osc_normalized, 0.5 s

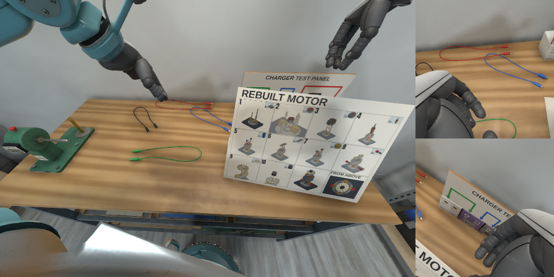R 560 -165 342, -29 7 -95, 95 12 -28, 23, tips 15 28 125, 21 66 125, 4 66 125. L 413 201 267, -7 -58 -81, -76 -50 42, 11, tips 18 -28 106, 18 -66 108, 6 -43 75. Base. Head 16 49. Camera 161 22 465, 63 18 -76, 28 -96 0

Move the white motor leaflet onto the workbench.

[0.065, -0.008, -0.070, -0.135, 0.034, -0.039, 0.54, 0.000, 0.000, 0.000, 0.000, 0.000, 0.000, 0.000, 0.000, 0.000, -0.002, 0.000, 0.001, 0.000, 0.000, 0.000, 0.77, 0.000, 0.000, 0.000, 0.000, 0.000, 0.000, 0.000, 0.000, 0.000, 0.000, 0.000, 0.000, 0.000, 0.000]
